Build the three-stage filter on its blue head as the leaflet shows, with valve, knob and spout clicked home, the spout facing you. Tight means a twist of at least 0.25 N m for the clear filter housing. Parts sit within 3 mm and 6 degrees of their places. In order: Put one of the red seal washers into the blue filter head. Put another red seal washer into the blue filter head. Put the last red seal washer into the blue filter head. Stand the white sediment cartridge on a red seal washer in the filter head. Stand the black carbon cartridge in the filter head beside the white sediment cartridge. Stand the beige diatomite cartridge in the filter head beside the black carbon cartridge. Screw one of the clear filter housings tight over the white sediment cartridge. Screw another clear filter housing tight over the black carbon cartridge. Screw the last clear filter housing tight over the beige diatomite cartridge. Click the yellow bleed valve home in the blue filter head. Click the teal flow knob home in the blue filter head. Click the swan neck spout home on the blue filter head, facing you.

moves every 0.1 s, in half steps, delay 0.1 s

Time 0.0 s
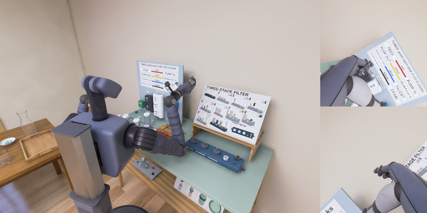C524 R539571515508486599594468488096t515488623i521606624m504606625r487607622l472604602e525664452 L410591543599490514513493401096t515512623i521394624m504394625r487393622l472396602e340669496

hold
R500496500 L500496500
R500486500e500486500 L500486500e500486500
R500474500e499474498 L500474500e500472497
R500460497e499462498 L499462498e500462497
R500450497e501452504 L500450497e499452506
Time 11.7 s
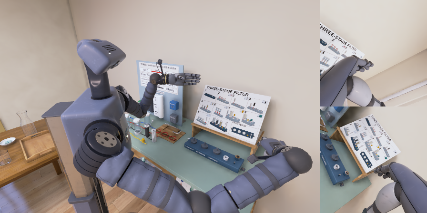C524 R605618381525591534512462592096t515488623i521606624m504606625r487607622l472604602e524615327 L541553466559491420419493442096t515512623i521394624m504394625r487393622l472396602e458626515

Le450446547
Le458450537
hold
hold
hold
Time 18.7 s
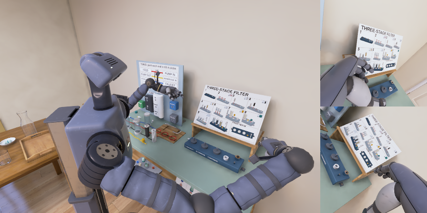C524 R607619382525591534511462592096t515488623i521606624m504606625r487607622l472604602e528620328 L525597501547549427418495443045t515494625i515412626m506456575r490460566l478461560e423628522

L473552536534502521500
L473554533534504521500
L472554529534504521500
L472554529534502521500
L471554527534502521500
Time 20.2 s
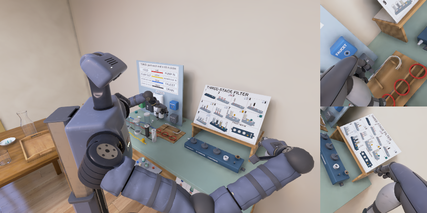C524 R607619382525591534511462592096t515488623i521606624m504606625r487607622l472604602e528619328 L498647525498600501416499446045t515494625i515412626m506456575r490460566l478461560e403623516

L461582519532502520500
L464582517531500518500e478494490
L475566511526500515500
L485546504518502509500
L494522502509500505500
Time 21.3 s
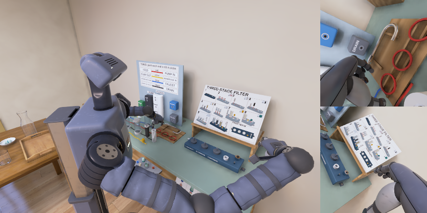C524 R607619382525591534511462592096t515488623i521606624m504606625r487607622l472604602e528620328 L489668531481594529415500447045t515494625i515412626m506456575r490460566l478461560e396623512

L503534497
L502540499
L500534500
L499524498
L499512498
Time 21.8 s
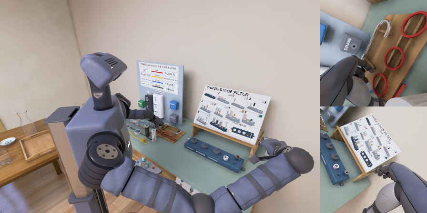C524 R607619382525591534511462592096t515488623i521606624m504606625r487607622l472604602e528620328 L489676530481594529415500447045t515494625i515412626m506456575r490460566l478461560e397626511

hold
hold
Lt500496500i500503500
Lt500488500i500511500
L500500500
Lt500499500i500501500l500500499
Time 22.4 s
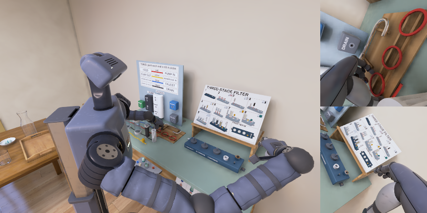C524 R607619382525591534511462592096t515488623i521606624m504606625r487607622l472604602e528620328 L489678530481594529415500447035t515488625i515419626m506456575r490460566l478461560e397626510

Lt500496499i500504499m500500497r500500498l500500498
Lr500500497l501500497
Lt500494500m500500497
Lt501494500i501506500m500500497r500500497l501499497
Lm500500497r500500497
Lm500500497l500500498
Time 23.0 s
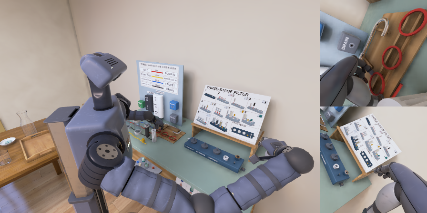C524 R607619382525591534511462592096t515488623i521606624m504606625r487607622l472604602e528620328 L489678530481594529415500447033t515486624i515420625m506456570r490460562l479460556e397626510

Lt500494500m500500497r500499498l500499498
L500498500
L502486499
L506470498t500494499m500500499r500499499e505488512
L518446493e519482526
L532428489500502500500
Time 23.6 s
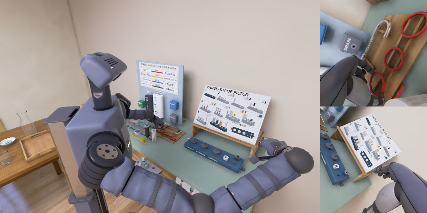C524 R607619382525591534511462592096t515488623i521606624m504606625r487607622l472604602e528620328 L490675530482594529415500447033t515486625i515420625m506456567r490459560l479459554e397625511

L554422481500504500500
L571428472500506500500
L583438465500508500500e601462564
L584448461498512501500e607446562
L573458462498512501500e595436551
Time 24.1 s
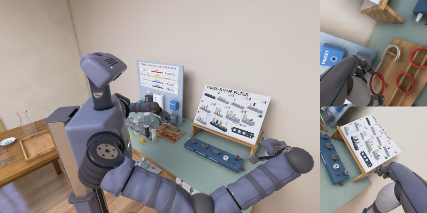C524 R607619382525591534511462592096t515488623i521606624m504606625r487607622l472604602e528620328 L505657524483594530413500451033t515486624i515420625m506456566r490458559l479459554e415619524

L560466466499510498500e578438537
L554472468499510498500e568484513
L559472461499514498500e571548488
L570468449499518498500e585574473
L578468440500520500500
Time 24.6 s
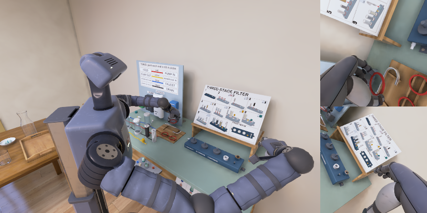C524 R607619382525591534511462592096t515488623i521606624m504606625r487607622l472604602e528620328 L522648515486594532408499460033t515486624i515420625m506456566r490458559l479459554e437613531

L580466433500522500500
L576472426499524498500
L574482423500524497500
L566502424500524497500
L559522427500522500500
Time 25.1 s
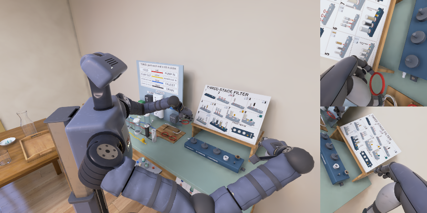C524 R607619382525591534511462592096t515488623i521606624m504606625r487607622l472604602e528620328 L542641497492594534402499480033t515486624i515420625m506456566r490458559l479459554e463627521

L545552442500522500500
L532576457499522498500
L516588476499520498500
L505586488499516498500e464530491
L499570496499512498500e468524493
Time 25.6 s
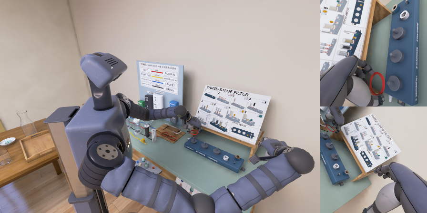C524 R607619382525591534511462592096t515488623i521606624m504606625r487607622l472604602e528620328 L554655483499594535400499499033t515486624i515420625m506456566r490458559l479459554e469634513

L500548500
L498524501
L498510501
hold
hold
